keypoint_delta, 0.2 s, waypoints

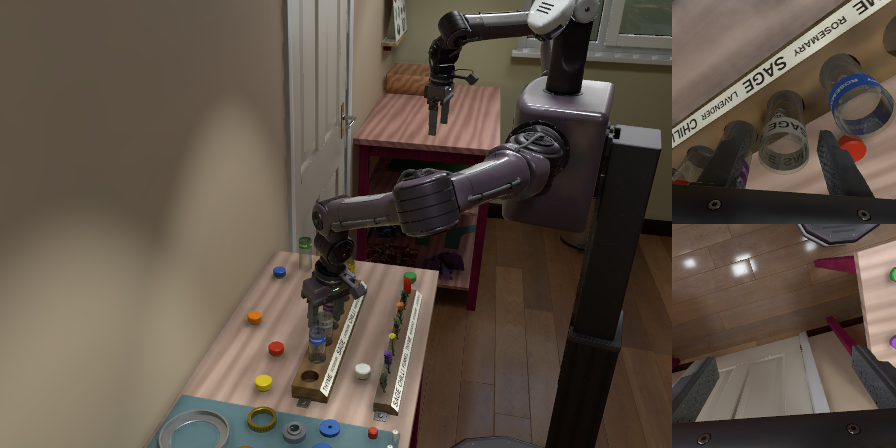R 299 546 1743, 0 100 0, -41 0 -91, 110. L -17 819 1167, -10 99 14, -80 0 -60, 56. Base. Camera 912, 0 44 90, 100 -1 0

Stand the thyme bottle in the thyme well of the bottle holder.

R500500500 L500485501 B500500500
